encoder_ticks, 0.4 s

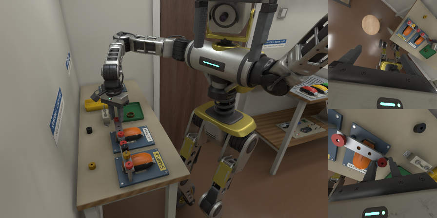R joints 96 57 -105 113 -91 79 -149, 404 -240 89, 0 0 -100, 40 -91 0, 34. L joints -24 146 56 78 139 -110 37, 382 223 475, 0 0 -100, 0 -100 0, 110. Torso joints 434. Base. Camera 698 435 555, -55 -66 -51, -78 63 1
3143,2699,848,3333,1015,2948,358,34,1780,3714,2689,2941,3630,792,2474,110,434,0,0,2048

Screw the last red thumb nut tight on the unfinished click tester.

3157,2698,832,3333,1020,2941,437,10,1780,3715,2689,2939,3630,791,2473,110,434,0,0,2048
